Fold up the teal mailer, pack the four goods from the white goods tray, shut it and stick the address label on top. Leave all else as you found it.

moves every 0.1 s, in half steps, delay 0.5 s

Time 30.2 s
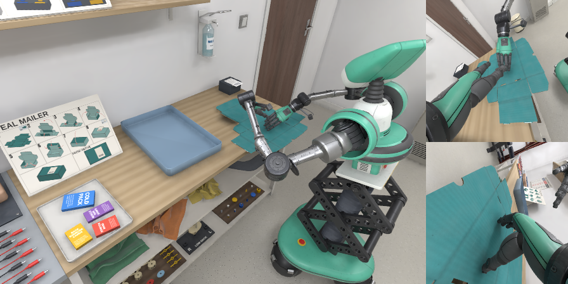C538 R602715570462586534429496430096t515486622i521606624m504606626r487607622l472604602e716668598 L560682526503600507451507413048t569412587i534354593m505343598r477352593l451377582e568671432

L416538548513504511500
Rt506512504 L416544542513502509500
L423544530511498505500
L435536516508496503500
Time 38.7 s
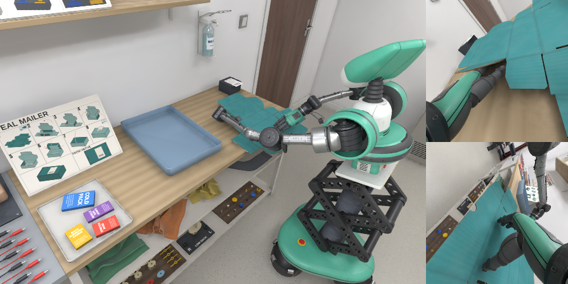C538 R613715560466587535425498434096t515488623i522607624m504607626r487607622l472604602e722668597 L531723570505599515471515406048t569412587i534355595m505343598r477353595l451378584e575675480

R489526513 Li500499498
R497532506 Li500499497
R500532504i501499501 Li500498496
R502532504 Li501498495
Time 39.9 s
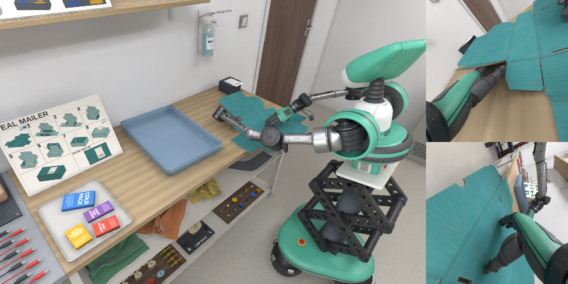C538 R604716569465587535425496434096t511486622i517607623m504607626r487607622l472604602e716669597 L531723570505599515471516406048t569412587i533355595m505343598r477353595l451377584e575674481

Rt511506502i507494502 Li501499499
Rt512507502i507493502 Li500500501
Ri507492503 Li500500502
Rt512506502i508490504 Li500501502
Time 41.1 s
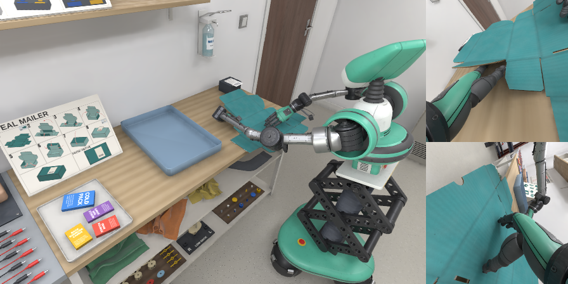C538 R603715570464586535425496434096t514486622i520607624m504607626r487607622l472604602e716669597 L531723570505599515471515406049t569412587i535352591m505343598r477353595l451377583e575674481

Li500500499
Rt510506502
Rt509506502 L498502502500500500500
Rt508507502 Li500499499
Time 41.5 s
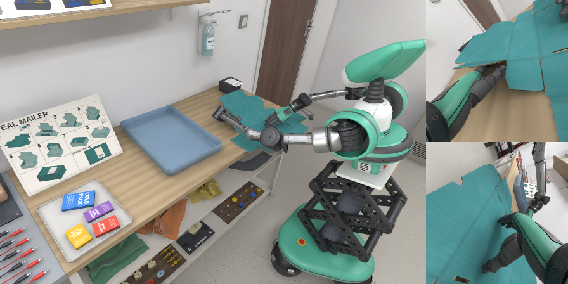C538 R603715570464586535425496434096t515485622i521606624m504607626r487607622l472604602e716669597 L531723570505599515471515406049t569412587i535354593m505343598r477353595l451377583e575674481

Rt508507502
Li500499499
Li500499499
Rt508506502
Rt507506501
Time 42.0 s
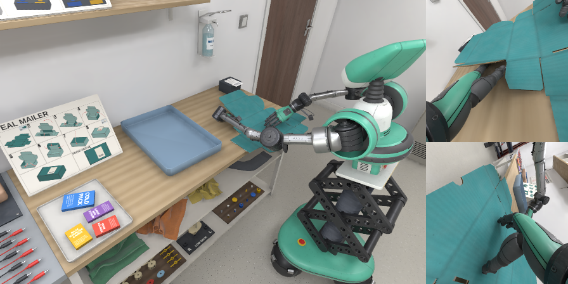C538 R603715570464586535425496434096t514484621i521606624m504607626r487607622l472604602e716669597 L531723570505599515471515406048t569412587i535355594m505343598r477353595l451377583e575675481

hold
Li501499498
hold
hold
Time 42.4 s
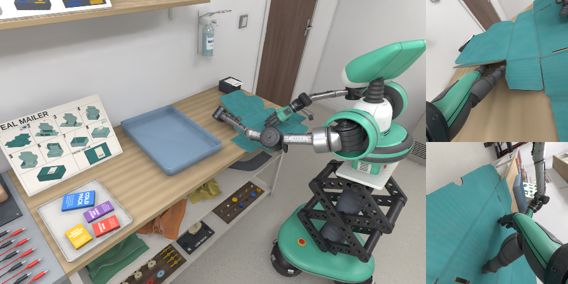C538 R603715570464586535425496434096t514485622i521606624m504607626r487607622l472604602e716669597 L531723570504599515471515406048t569412587i534354594m505343598r477353595l451377583e575675481

Rt505506502
hold
hold
hold
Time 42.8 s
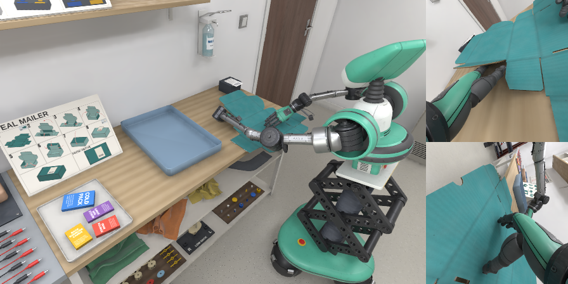C538 R603715570464586535425496434096t513485621i521606624m504607626r487607622l472604602e716669597 L531723570504599515471515406048t569412587i534354594m505343598r477353595l451377583e575675481

hold
Rt506507502
hold
Rt506507501 Li500498498
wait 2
Ri507484504
L498502502
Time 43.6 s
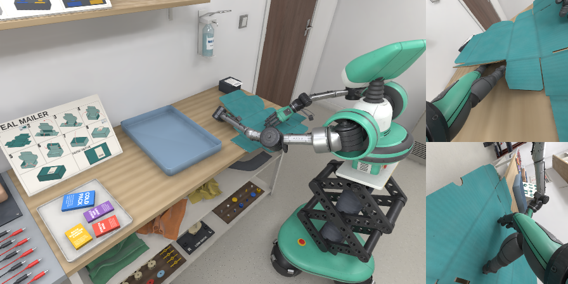C538 R603715570464586535425495434096t513485622i521606624m504607626r487607622l472604602e716669597 L531723570504599515471515406048t569412587i534354593m505343598r477353595l451377583e575675481

Li501500499
hold
Li501499499
hold
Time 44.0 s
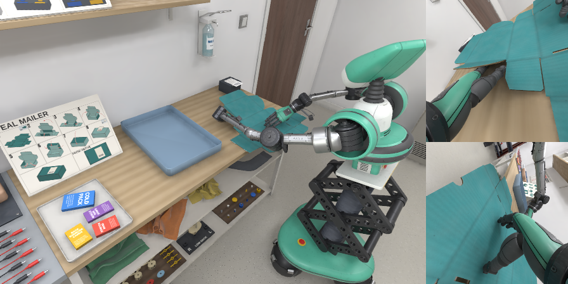C538 R603715570464586535425496434096t513486621i521607624m504607626r487607622l472604602e716669597 L531723570504599515471515406049t569412587i534353592m505343598r477353595l451377583e575675481

hold
hold
hold
hold
hold
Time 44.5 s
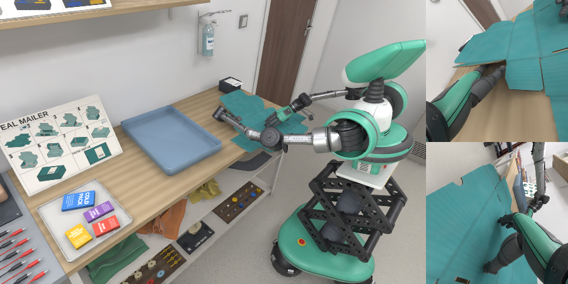C538 R603715570464586535425496434096t513486621i521606624m504607626r487607622l472604602e716669597 L531723570504599515471515406049t569412587i534354593m505343598r477353595l451377583e575675481

Li501500500
hold
hold
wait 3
L495482511505508510500
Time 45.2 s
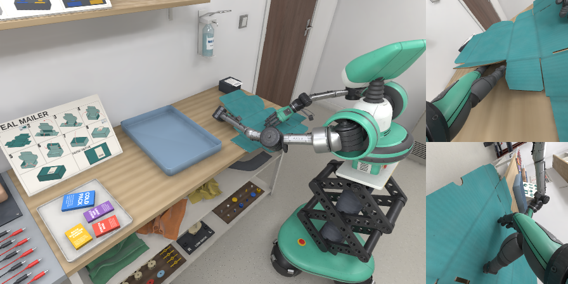C538 R603715570464586535425496434096t513486621i521606624m504607626r487607622l472604602e716669597 L531723570504599515471515406049t569412587i534354593m505343598r477353595l451377583e575675481

L490458517510516519500
L488438519514522525500e487480493
L489434515515526527500e485480493
L493426511514532525500i500498497e488472499
L498422504512536519500i500497496e491466507
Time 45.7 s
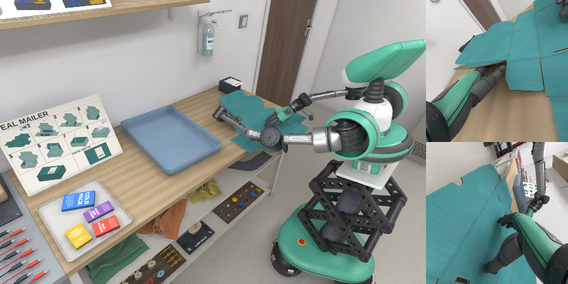C538 R603715570464586535425496434096t513486621i521606624m504607626r487607622l472604602e716669597 L531723570504599515471515406049t569412587i534354593m505343598r477353595l451377583e575675481

L507420493507538509500i500496495e491460507
L520426480500536502500i501495493
L535434466493532493500
L546444455486526485500i501497495
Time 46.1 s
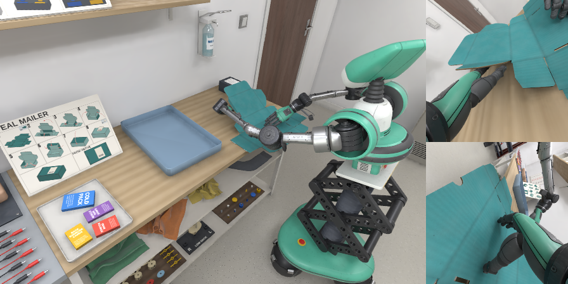C538 R603715570464586535425496434096t513486621i521606624m504607626r487607622l472604602e716669597 L529710573489596525453517414048t569412587i535356595m505343598r477353595l451377583e573672479

L551462447480520482500t501501500
L553478447476516480500
L551490445476512482500
L551496447476508482500t500500499
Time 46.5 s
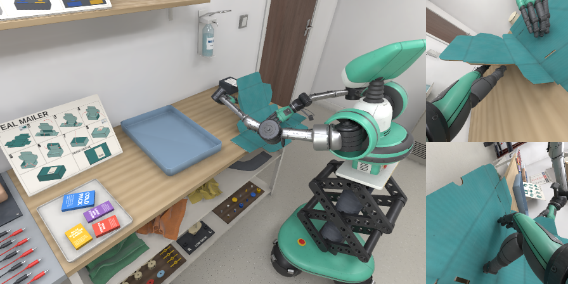C538 R603715570464586535425496434096t513487621i521606624m504607626r487607622l472604602e716669597 L532694571490594531431516430049t569412587i534353592m505343598r477353595l451377583e571665480

L545504449479504486500
L540508456479502488500t499499499i502498496
L536510460479502490500
L531510465481502492500
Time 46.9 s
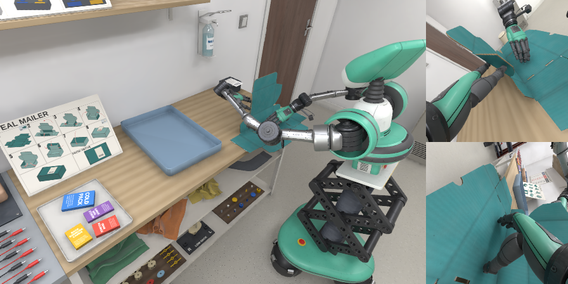C538 R603715570464586535425496434096t513487621i521606624m504607626r487607622l472604602e716669597 L543686559505598518424515437050t569413587i534353592m505343598r477353595l451377583e569664476

L523508472485502493500i503498495
L516508480489502495500i503497494e496504482
L507504491i503497493e497500488
L496502502500500500500i503497493
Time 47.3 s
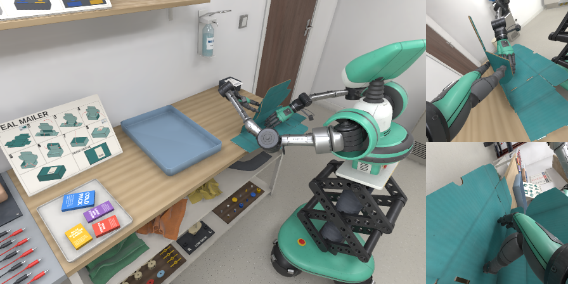C538 R603715570464586535425496434096t513487621i521606624m504607626r487607622l472604602e716669597 L553687548513599503423512437049t569413586i533353592m505343598r477353595l451377583e568668469

L475496531512500503500i503497493
L453492557523500508500i502497493
L439494570529498513500i500500499
Rt507505502 L433500575530494517500i498502503
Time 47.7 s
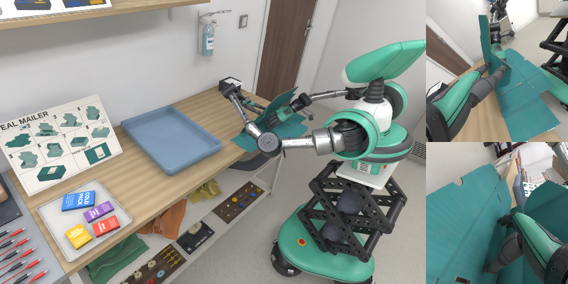C538 R603715570464586535425496434096t513487621i521606624m504607626r487607622l472604602e716669597 L558688542517598494423509437049t568412586i534353592m505343598r477353595l451377583e567671465

L429510573530490519500i498502504
L426518570528488521500
L423534558524484522500
L422544542520480520500
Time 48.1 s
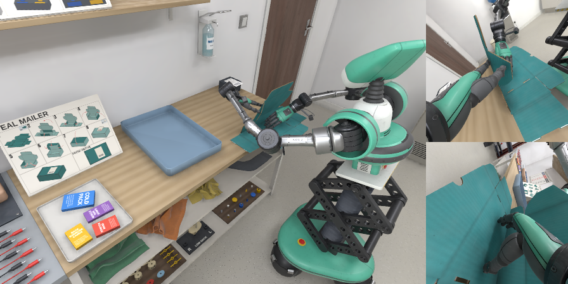C538 R603715570464586535425496434096t513487621i521606624m504607626r487607622l472604602e716669597 L552686549514599504423513438050t568412586i537351588m505343598r477353595l451377583e567669469

L419554516515478515500
L419552490509478509500
L424538459505484506500
L434516440500490504500
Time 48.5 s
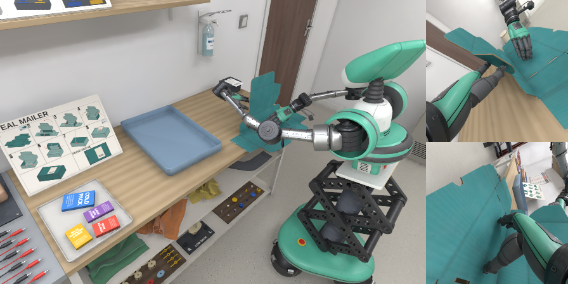C538 R603715570464586535425495434096t513486621i521605624m504607626r487607622l472604602e716669597 L538688564500597524425517435049t568412586i534354593m505343598r477353595l451377583e569664478

L455500434500490496500
L478490440497486488500e484514441
R504532504501496492500 L503482449496480482500
R505530506501494492500 L520476458494476478500
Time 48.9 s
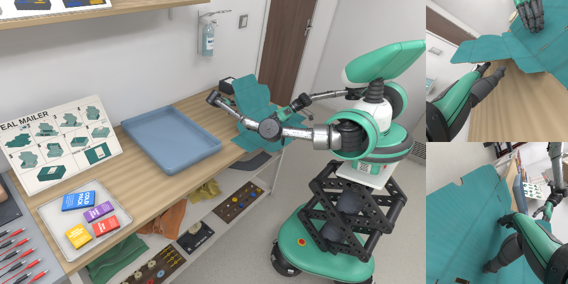C538 R603715570464586535425495434096t513486622i521606624m504607626r487607622l472604602e716669597 L522698565489594532434517426049t568412586i534354593m505343598r477353595l451377583e570663480

R505528506501492494500t507505501 L530478461493474475500
R505526506501490494500 L530476461495474474500
R505526506501490494500t505505501 L530476461495472474500
R504526504499490494500t503505501 L527476465494474477500
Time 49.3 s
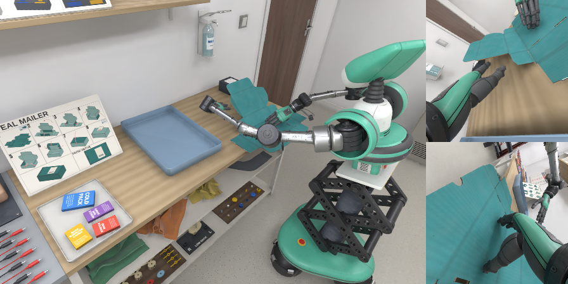C538 R603715570464586535425495434096t513486622i521606624m504607626r487607622l472604602e716669597 L515696552490595530442519421049t568412586i534354593m505343598r477353595l451377583e567664472

R504528504500496496500 L516486478496484484500
R504530504500500496500t501505501i506488503 L505496493
hold
R504530504501500494500i505488503
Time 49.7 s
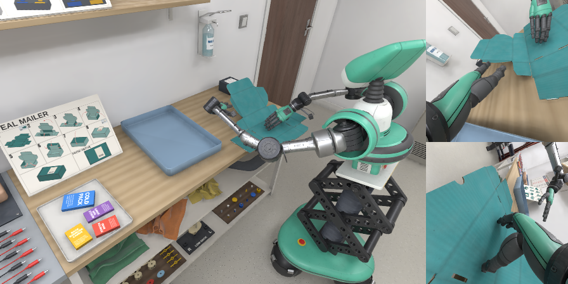C538 R603715570463587534428497431096t517487622i522604625m504607626r487607622l472604602e716668598 L521691543500596526461525411049t568412586i534354593m505343598r477353595l451377583e566671456

hold
Ri504488503
hold
hold
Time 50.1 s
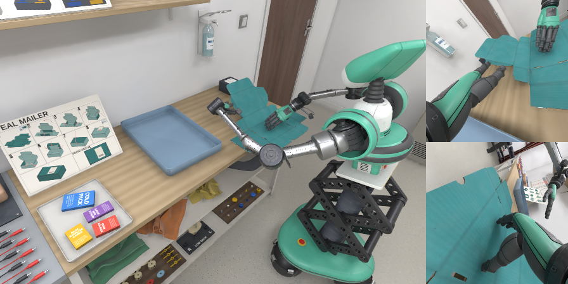C538 R603715570462587533429496430096t516487622i522603625m504607626r487607622l472604602e716668598 L525688538507597525473526407049t568412586i534354593m505343598r477353595l451377583e566672448

R502530504i504489503 L496504504
Ri504489502 L494506505
Ri504490502
Ri504492502 L496504504
hold
Ri504495501
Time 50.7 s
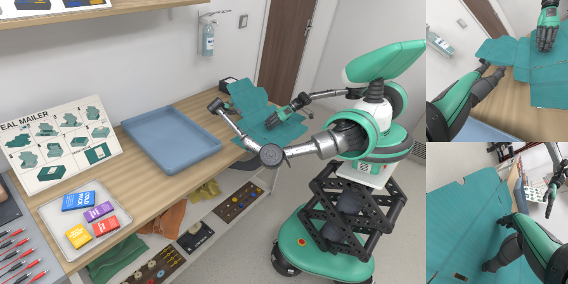C538 R603715570463587533428496430096t516488622i522603625m504607626r487607622l472604602e716668598 L525688539507597525472526407049t568412586i534354593m505343598r477353595l451377583e566672448

Ri504496501
Rt504504501i505497501 Lt503504503i499501502
Ri505498501 Lt511531516i495504505m500503503r501499498
Lt499569530i491508509m499512509r504504504l504499499
Ri505499501 Lt468597526i489514511m499518508r507507506l508499500
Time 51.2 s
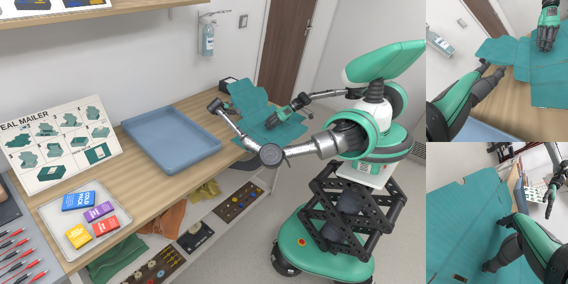C538 R603715570463587533429496430096t515487622i521601626m504607626r487607622l472604602e716668598 L524688539507597525472526407049t568412586i534354593m505343598r477353595l451377583e566672449

Lt441593507i492510506m499522506r508513507l512498500
Ri505499500 Lt449557494r506511505l513498499
Ri505500500 Lt470529487i499502500r503504500l510498498
Lt489511491r501502500
Ri505501500 Lt495506494
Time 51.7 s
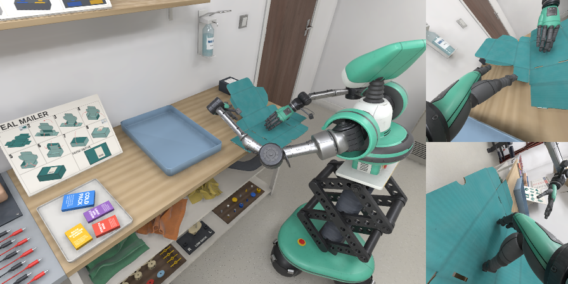C538 R603715570463587533429496430096t515489622i521602625m504607626r487607622l472604602e716668598 L525688539507597525472526407085t575457610i527361603m505351605r480357599l453377584e566672449

Ri505502500 Ll501499499
L496502502500500498500t499501499
Ri505502499
hold
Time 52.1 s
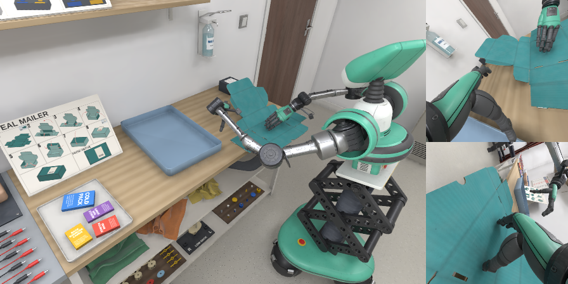C538 R603715570463587534428497430096t515489622i521602625m504607626r487607622l472604602e716668598 L524688539507597525472526407096t518533611i521370607m504370609r487367604l468376584e566672449

Ri505503499 L498504502
Ri505504499
hold
Ri505504499
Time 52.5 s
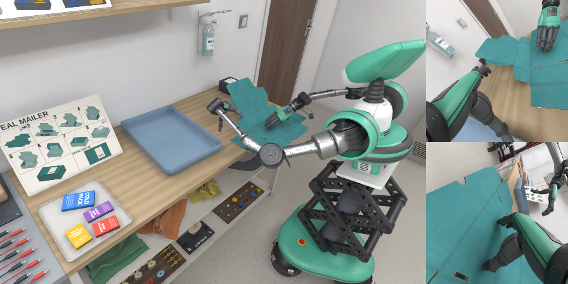C538 R603715570463587534428497430096t515489622i521603625m504607626r487607622l472604602e716668598 L524688539507597525473526407096t515536606i521370607m504370609r487369605l469375583e566672449

Ri505504499
hold
hold
Ri505503499
hold
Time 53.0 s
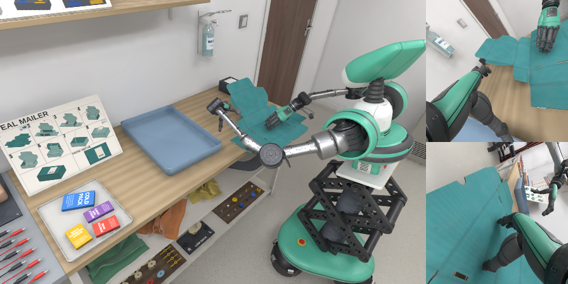C538 R603715570463587534428497430096t515490622i521605625m504607626r487607622l472604602e716668598 L525688539507597525473526407096t515536606i521370607m504370609r487369605l469375583e566672449

L501510508496498500500t500497503i500504503m500504503r500505504l501503504
L521540528480486504500t500491508i500509508m500510508r500511508l502508509
L543568548468478505500t500488510i500512510m500512510r500513510l502510511
L554576555468480505500t500490508i500512509m500512509r500513509l502511510
L551566549476488504500t500492505i500514509m500513508r500512508l501511509
Ri505501500 L549550533484496504500i500513508m500512507r500511507l501510508
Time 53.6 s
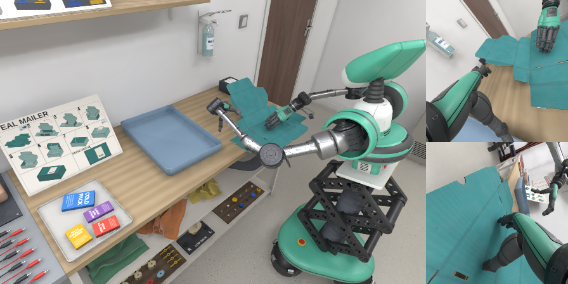C538 R603715570464587534428498430096t515490622i521607624m504607626r487607622l472604602e716668598 L525688539507597525473526407096t515536606i521370607m504370609r487369605l469375583e566672449

L549534511490504501500t500496502i500506503m500505503r500505503l500505504
L549514483494510501500t500496502i500505502m500504502r500504502l500504503e501504468
L551500463500512504500t500494504i500502501
L560502456509510513500t500497502i504502501m500501500
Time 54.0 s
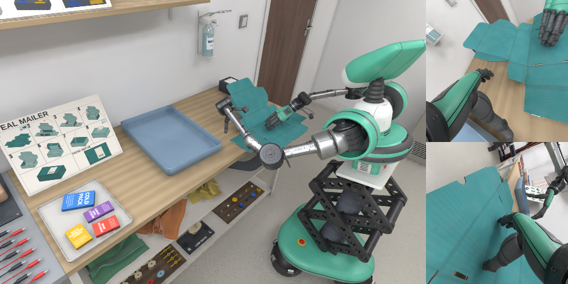C538 R603715570464587534428498430096t515490622i521607624m504607626r487607622l472604602e716668598 L532699546502600509483509402096t515526616i521382617m504382618r487382615l471385594e567675451

L571510461512508523500t500493501i507511505m501505501
L582516480509506527500t500483503i508516507m502508502
L591522501503502526500t500481503i509517507m503508502
L589530523496498520500i510512505
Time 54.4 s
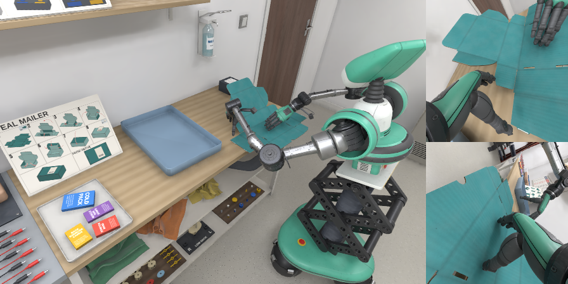C538 R603715570464587534428498430096t515490622i521606624m504607626r487607622l472604602e716668598 L542705548500600501483501401096t515519619i517390622m504391624r487391621l472394601e568677451

L564510538498490518500t500494501i504504501m501501500
Ri505501500 L552508543496488517500t500516498i502488497m501494499
L543514546491490515500t500515499i501488497m501492499
Ri505500500 L529520549489492513500m501491499
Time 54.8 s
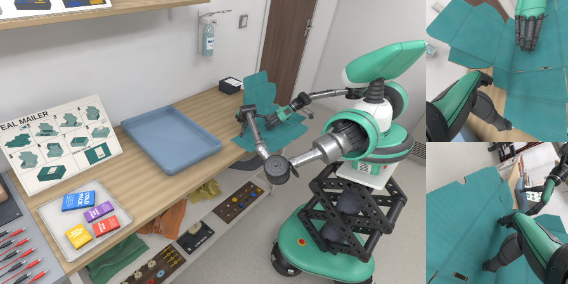C538 R603715570463587534428497430096t515489622i521606624m504607626r487607622l472604602e716668598 L552701541484598514483511402096t515510622i510394623m501397625r487393622l472396602e570676432

L517524547487492509500t500503499i501494498m500497499
L508524539488492505500
L503520530490494501500i501497499m500502500
Ri505499500 L500514516
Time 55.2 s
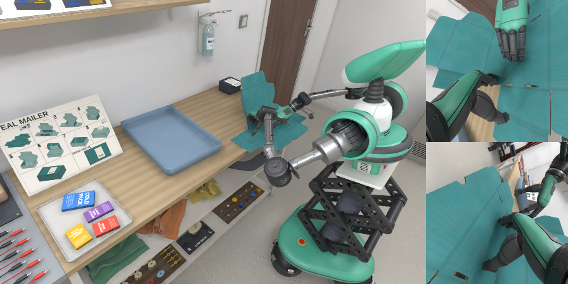C538 R603715570464587534428498430096t515490622i521607624m504607626r487607622l472604602e716668598 L567705546470595511487508401082t515500625i520405627m503400626r487393622l472396602e572681436

L494504499500504496500i500501500
L478486460511514485500
Ri505497501 L462470423522524474500
Ri505495502 L458468404533524467500
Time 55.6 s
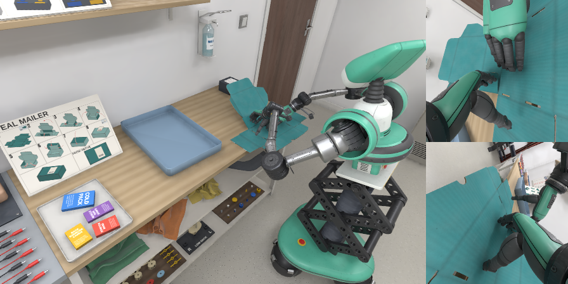C538 R603715570464587534428497430096t515490622i521607624m504607626r487607622l472604602e716668598 L572709555463593502494499400096t515512623i521394624m504393625r487393622l472396602e573686450

Ri505494502 L462472403537520466500
Ri505493503 L470480415535516468500
Ri505492503 L476486424533514473500
L482492435530510475500
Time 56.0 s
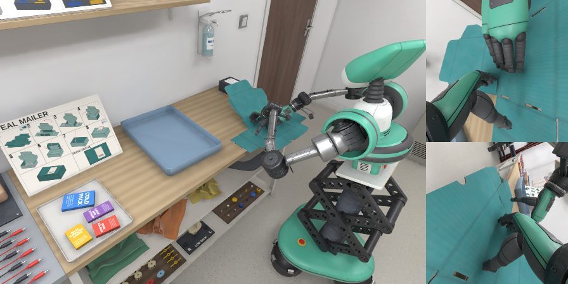C538 R603715570464587534428497430096t515490622i521607623m504607626r487607622l472604602e716668598 L571709554467594503491500400096t515512623i521394624m504394625r487393622l472396602e573685448

Ri504492502 L487496447526508479500
L494500454523508484500e520448456
Ri504491502 L498504460523508486500e519472470
L502506456527510485500e537526470
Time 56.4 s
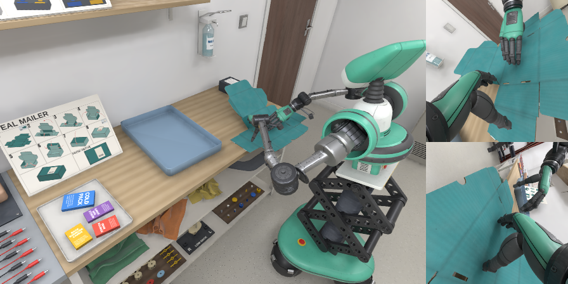C538 R603715570463587534429497430096t515489622i521606624m504607626r487607622l472604602e716668598 L565703535490595529478526406096t515512623i521394624m504394625r487393622l472396602e575673417

Ri504489503 L508512441534514481500e575602467
Ri504488504 L515522426538516480500e600636476
Ri504486504 L525540427534520483500e600630496
L530558437527522485500e582604516
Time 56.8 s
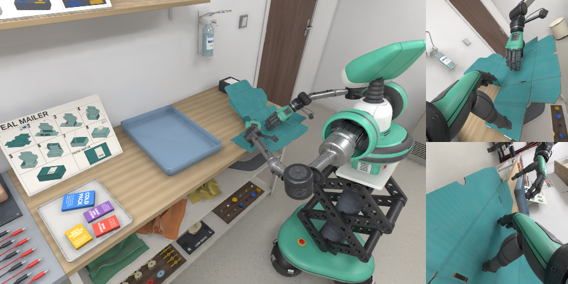C538 R603715570463587534429497430096t515488622i521606624m504607626r487607622l472604602e716668598 L564701524506588547477547415096t515512623i521394624m504394625r487393622l472396602e579660403

Ri504486503 L531576447515524490500e552568521
L528590457506524495500e524540522
L519600472502522498500e501528526
L515598492500518498500e491530535
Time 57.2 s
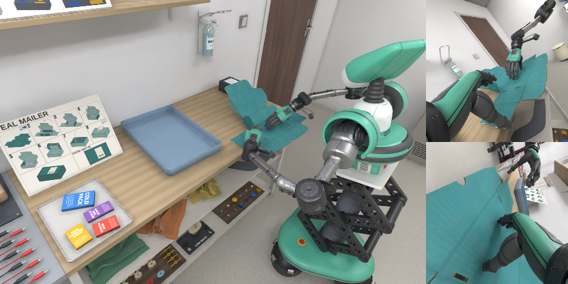C538 R603715570463587534429497430096t515488622i521605624m504607626r487607622l472604602e716668598 L566702512521573565477568431096t515512623i521394624m504394625r487393622l472396602e593675397

L517588510498514498500e490530537
L525564526e497526530
L532532535498504500500e504518518
L530498535e506506503
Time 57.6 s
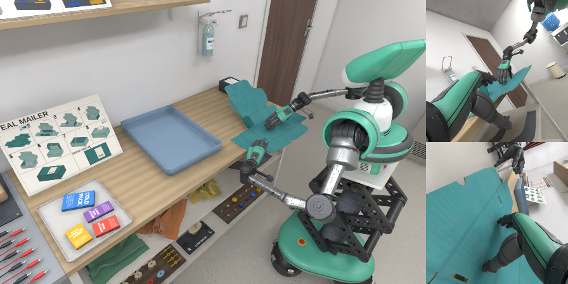C538 R603715570463587533429496430096t515488622i521605624m504607626r487607622l472604602e716668598 L573716500535562570472578445096t515512623i521394624m504394625r487393622l472396602e606691400

L520466524e503492490
L514444517e500484480
L516432519m500499500e500480478
L527432530e500484482
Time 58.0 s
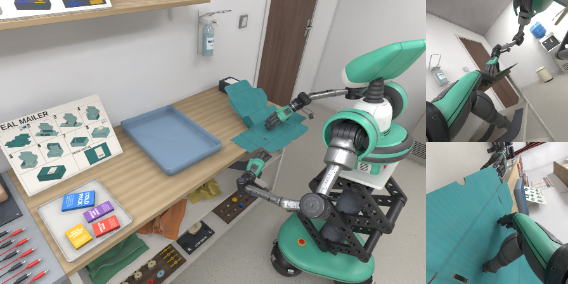C538 R603715570463587533429496430096t515487622i521604624m504607626r487607622l472604602e716668598 L577733501543561567468579448096t515512623i521394624m504394625r487393622l472396602e604697407

L540442542m500498500e503492490
L553466549e504504500
L558490555i500499500e507514509
L553512553i500499500e510520517
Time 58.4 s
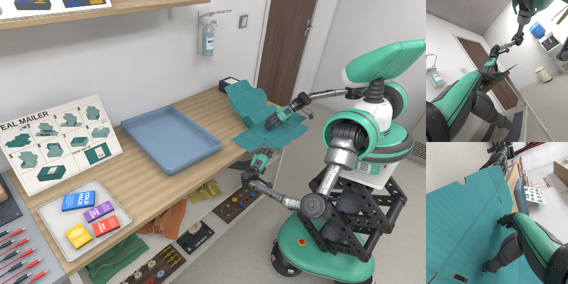C538 R603715570463587533429496430096t515487622i521604624m504607626r487607622l472604602e716668598 L582728506543562566467579448096t515512623i521394624m504395625r487393622l472396602e605696406

L542530544i500499500e510522521
L531540531i500499500
L522546522
L516538517
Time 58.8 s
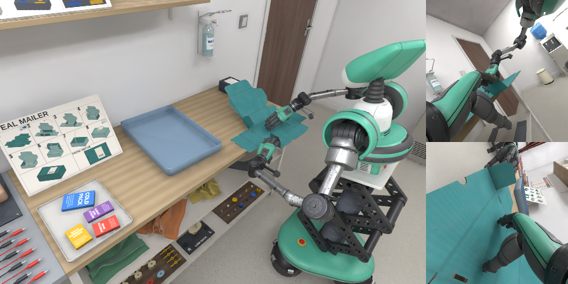C538 R603715570463587533429496430096t515487622i521604624m504607626r487607622l472604602e716668598 L591717513543562566467578447096t515512623i521396624m504393625r487393622l472396602e605694403

L505522510m500501500
hold
hold
L498502502
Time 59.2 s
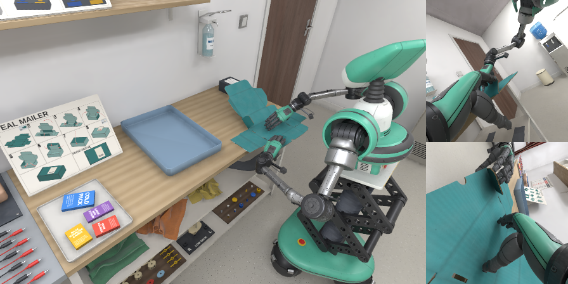C538 R603715570463587533429496430096t515487622i521604624m504607626r487607622l472604602e716668598 L600721522543562566467579448096t515512623i521394624m504393626r487393622l472396602e607699407

hold
L485476491
L468440477m500502500
R507520505493502487500 L459414470492502505500e462450464
